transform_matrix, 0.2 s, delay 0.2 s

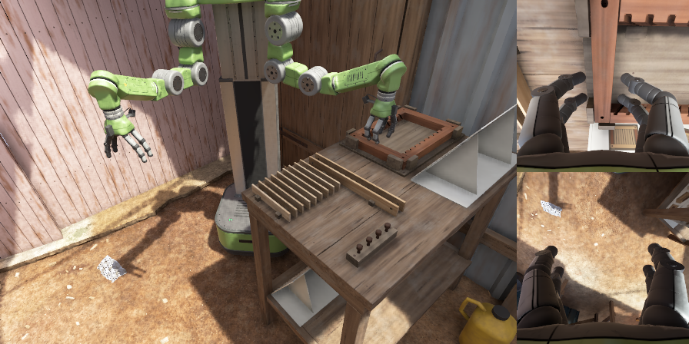R 542 -321 140, 0 0 -100, 15 99 0, 126, tips 18 -74 147, 18 74 147, -18 74 147, -18 -74 147. L 310 567 93, 0 0 -100, -70 71 -1, 50, tips 18 33 146, 18 -33 147, -18 -33 147, -18 33 146. Base. Camera 1407 313 722, -79 -16 -59, -14 99 -7
right matrix: -0.989 0.151 -0.002 0.542 0.151 0.989 -0.003 -0.321 0.002 -0.003 -1.000 0.140; gripper: 0.126; thumb: 0.018 -0.074 0.147; index: 0.018 0.074 0.147; middle: -0.018 0.074 0.147; ring: -0.018 -0.074 0.147
left matrix: -0.710 -0.704 0.004 0.310 -0.704 0.710 -0.004 0.567 0.000 -0.005 -1.000 0.093; gripper: 0.050; thumb: 0.018 0.033 0.146; index: 0.018 -0.033 0.147; middle: -0.018 -0.033 0.147; ring: -0.018 0.033 0.146
base: 0.000 0.000 0.000

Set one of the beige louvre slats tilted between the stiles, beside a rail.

right matrix: -0.989 0.151 -0.003 0.542 0.151 0.989 -0.004 -0.320 0.003 -0.004 -1.000 0.140
left matrix: -0.710 -0.704 0.001 0.311 -0.704 0.710 -0.008 0.567 0.004 -0.006 -1.000 0.094; thumb: 0.018 0.033 0.147; index: 0.018 -0.034 0.147
